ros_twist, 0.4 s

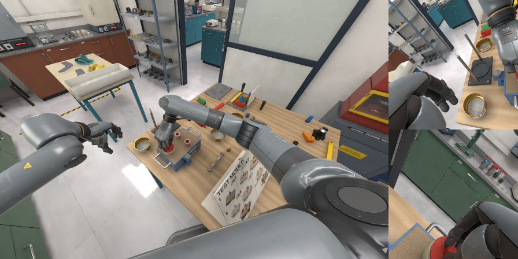R 528 17 1009, 0 1 -100, -67 74 1, 7, tips 17 35 124, 25 59 125, 6 57 125, -13 42 57. L 499 218 1141, 1 0 -100, -97 25 -1, 57, tips 17 -10 124, 27 -84 125, 6 -83 125, -13 -40 67. Base. Head -14 49. Camera 126 -19 1566, 64 -16 -75, -25 -97 0

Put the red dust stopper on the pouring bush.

right_twist: {linear: {x: 0.000, y: -0.002, z: -0.007}, angular: {x: 0.00, y: 0.00, z: 0.00}}
right_gripper: {position: 0.000}
right_thumb: {thumb_x: 0.000, thumb_y: 0.000, thumb_z: 0.000}
right_index: {index_x: 0.000, index_y: 0.000, index_z: 0.000}
right_middle: {middle_x: 0.000, middle_y: 0.000, middle_z: 0.000}
right_ring: {ring_x: 0.000, ring_y: 0.000, ring_z: 0.000}
left_twist: {linear: {x: 0.000, y: 0.000, z: 0.000}, angular: {x: 0.00, y: 0.00, z: 0.00}}
left_gripper: {position: 0.058}
left_thumb: {thumb_x: 0.000, thumb_y: 0.000, thumb_z: 0.000}
left_index: {index_x: 0.000, index_y: 0.000, index_z: 0.000}
left_middle: {middle_x: 0.000, middle_y: 0.000, middle_z: 0.000}
left_ring: {ring_x: 0.000, ring_y: 0.000, ring_z: 0.000}
cmd_vel: {linear: {x: 0.000, y: 0.000}, angular: {z: 0.000}}
head: {pan: 0.00, tilt: 0.00}
